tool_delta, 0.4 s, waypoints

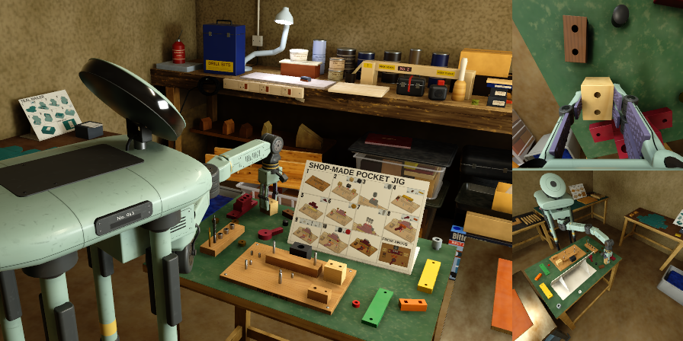R 68 808 1728, 0 100 1, -72 0 -69, 43. Base. Camera 1691, 1 36 93, 100 -2 0

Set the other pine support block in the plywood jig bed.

R522529475500500496491 B500500500
